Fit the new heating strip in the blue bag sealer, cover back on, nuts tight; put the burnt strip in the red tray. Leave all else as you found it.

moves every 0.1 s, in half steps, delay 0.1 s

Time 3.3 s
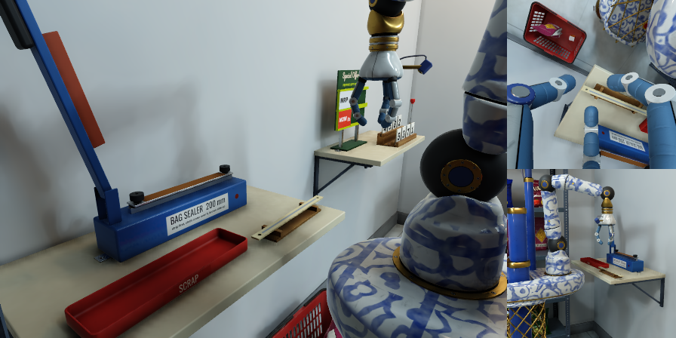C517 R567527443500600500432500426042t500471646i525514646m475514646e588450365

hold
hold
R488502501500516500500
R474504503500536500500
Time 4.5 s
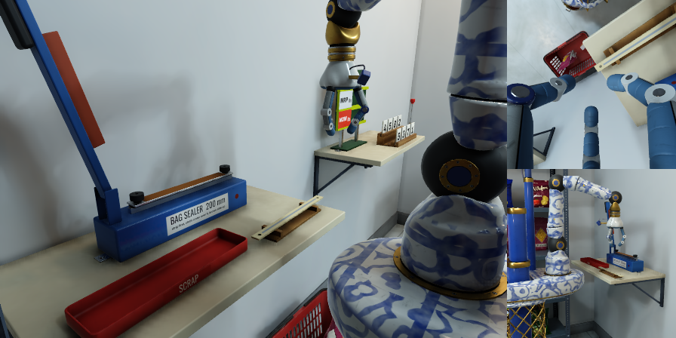C517 R542532446500600500408500540042t500471646i525514646m475514646e573449374

R438512510499590502500
R438514510500588500500
R438514508500588500500
R438512508502590501500
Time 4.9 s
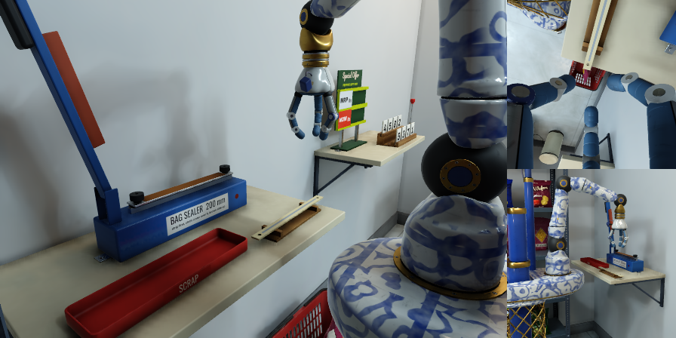C517 R528535448501600500453501588042t500471646i525514646m475514646e564450379

R438512508502592501500
R437514507501590503500
R437514507501590503500
R438512508500590500500
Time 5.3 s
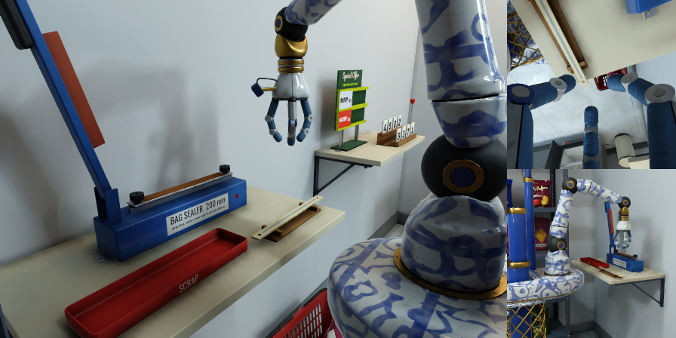C517 R514538450500600500519500598042t500471646i525514646m475514646e555452383

R438512508500590500500
R438514508502590501500
R438514508502588501500
R437514507500590500500e444522506
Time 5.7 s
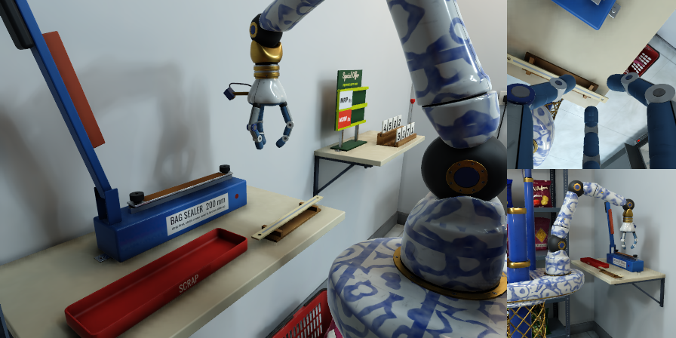C517 R501541452500600500576500565042t500471646i525514646m475514646e544456387

R438514508500590500500e440526505
R438512508502588501500
R441512507502586501500
R446512507502580501500
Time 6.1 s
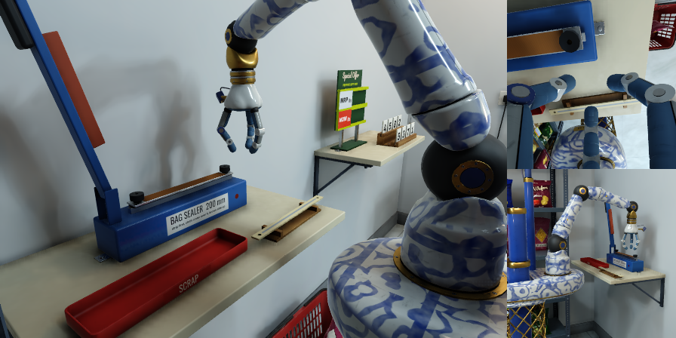C517 R488544453501600500600499504042t500471646i525514646m475514646e532462388

R457510506502562501500
R471506504502542501500
R486502502499522502500
R496500500499508502500
